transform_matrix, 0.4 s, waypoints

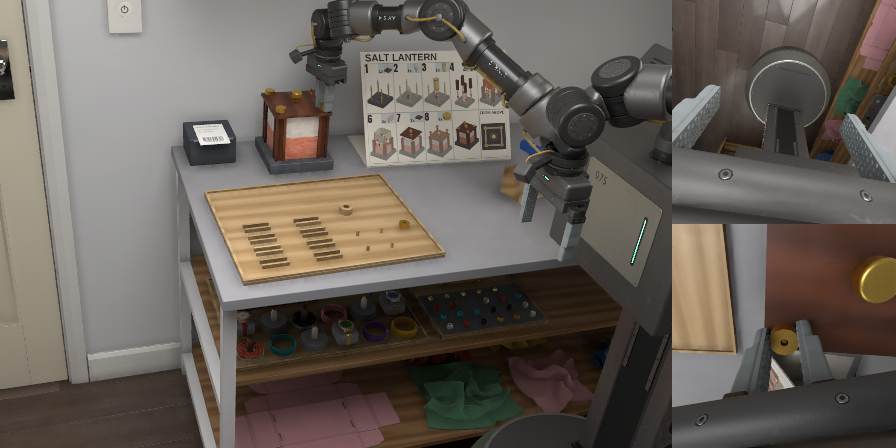R 460 -738 175, 0 0 -100, 29 -96 0, 24. L 370 112 307, 0 0 -100, 0 -100 0, 110. Base. Camera 1111 1042 982, -32 -79 -52, -94 33 8
right matrix: 0.957 0.290 0.004 0.460 0.290 -0.957 0.002 -0.738 0.004 -0.001 -1.000 0.175; gripper: 0.024
left matrix: 1.000 0.001 -0.001 0.370 0.001 -1.000 -0.001 0.112 -0.001 0.001 -1.000 0.307; gripper: 0.110
base: 0.000 0.000 0.000

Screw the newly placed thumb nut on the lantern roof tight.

right matrix: 0.780 -0.626 0.003 0.460 -0.626 -0.780 -0.002 -0.739 0.004 0.000 -1.000 0.176; gripper: 0.013
left matrix: 1.000 0.001 0.000 0.370 0.001 -1.000 -0.001 0.112 0.000 0.001 -1.000 0.307
base: 0.000 0.000 -0.001
